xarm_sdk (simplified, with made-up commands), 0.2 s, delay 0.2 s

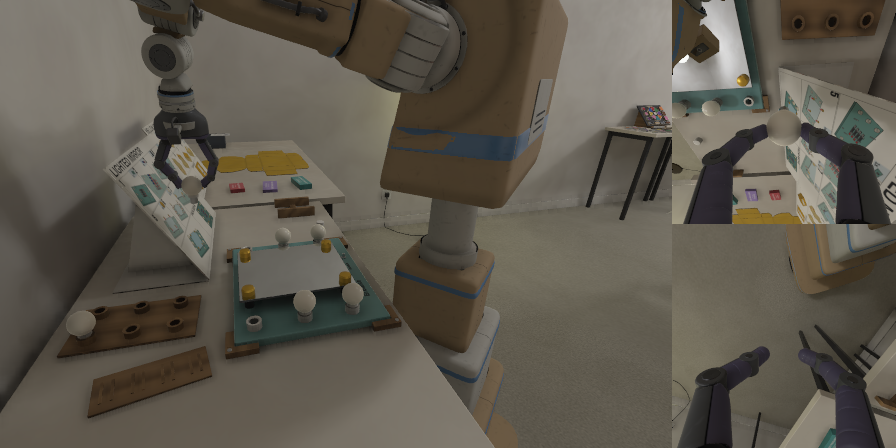R 241 -380 172, 0 -1 -100, 33 95 0, 31, tips 0 -24 146, 0 24 147. L 441 335 225, 17 -13 -98, 65 76 1, 30, tips 0 23 145, 0 -23 146. Base. Camera -188 734 425, 52 -76 -39, -82 -57 1
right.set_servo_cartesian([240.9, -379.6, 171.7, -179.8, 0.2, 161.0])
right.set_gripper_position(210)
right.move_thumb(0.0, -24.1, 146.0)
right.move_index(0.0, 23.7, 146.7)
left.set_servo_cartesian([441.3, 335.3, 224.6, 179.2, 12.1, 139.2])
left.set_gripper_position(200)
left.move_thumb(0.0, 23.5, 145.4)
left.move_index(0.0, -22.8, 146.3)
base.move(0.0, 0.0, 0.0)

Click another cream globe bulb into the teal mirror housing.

right.set_servo_cartesian([241.0, -380.0, 171.5, -179.9, 0.2, 161.0])
right.set_gripper_position(211)
right.move_thumb(0.0, -23.6, 146.1)
right.move_index(0.0, 24.1, 146.5)
left.set_servo_cartesian([426.3, 243.7, 164.6, 179.9, 11.9, 127.4])
left.set_gripper_position(102)
left.move_thumb(0.0, 0.3, 136.0)
left.move_index(0.0, 11.1, 130.4)
